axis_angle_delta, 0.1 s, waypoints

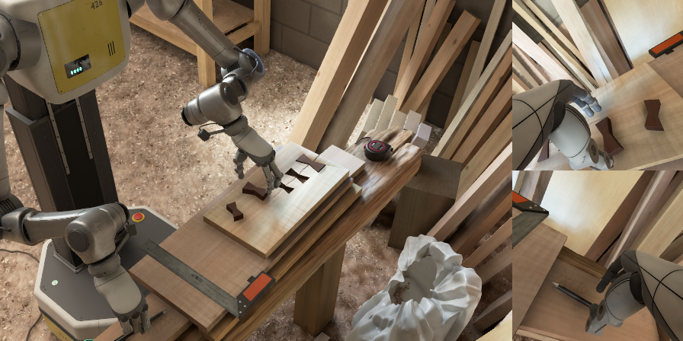R 570 -325 805, 0 0 -100, 97 -24 0, 11, tips 17 32 122, 18 70 124, 7 47 80, -11 43 71. L 535 131 865, 0 0 -100, -99 -17 0, 72, tips 11 -7 134, 26 -95 136, 7 -95 135, -11 -43 71. Base. Camera 1196 -716 1893, -45 58 -68, 79 62 1

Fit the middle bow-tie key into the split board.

right position: 0.0 0.0 0.0; rotation: 0.20 -0.16 0.97 0.3; gripper: 1.0; thumb: 0.0 0.1 -0.1; index: 0.0 0.0 0.0; middle: 0.0 0.0 0.0; ring: 0.0 0.0 0.0
left position: 0.1 0.1 -0.1; rotation: 0.08 0.39 -0.92 0.5; gripper: 7.2; thumb: -0.1 0.0 0.0; index: 0.0 0.0 0.0; middle: 0.0 0.0 0.0; ring: 0.0 0.0 0.0
base: 0.0 0.0 0.0
